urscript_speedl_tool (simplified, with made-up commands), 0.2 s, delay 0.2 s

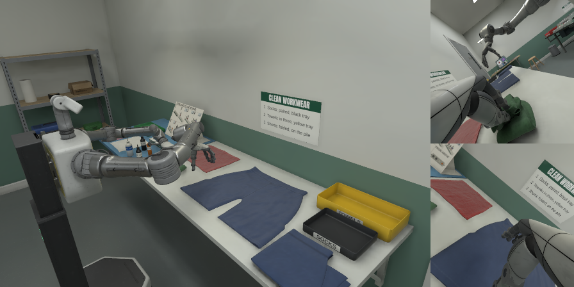R -113 660 1329, 0 100 1, 72 0 69, 104, tips 9 -10 133, 25 111 135, 6 113 135, -12 113 132. L -332 797 1658, 27 89 -37, -53 46 71, 0, tips 17 -41 135, 26 -58 136, 6 -57 137, -11 -51 131. Base. Camera 851, -2 38 92, 100 6 0

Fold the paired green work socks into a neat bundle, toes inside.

right: speedl(in_tool([0.000, 0.000, 0.000, 0.00, 0.00, 0.00]), a=5)
right: rq_move(0)
right: set_thumb([0.000, 0.000, 0.000])
right: set_index([0.000, 0.000, 0.000])
right: set_middle([0.000, 0.000, 0.000])
right: set_ring([0.000, 0.000, 0.000])
left: speedl(in_tool([0.014, 0.011, 0.004, 0.00, 0.00, 0.00]), a=5)
left: rq_move(255)
left: set_thumb([0.000, 0.000, 0.000])
left: set_index([0.000, 0.000, 0.000])
left: set_middle([0.000, 0.000, 0.000])
left: set_ring([0.000, 0.000, 0.000])
set_base([0.000, 0.000, 0.00])
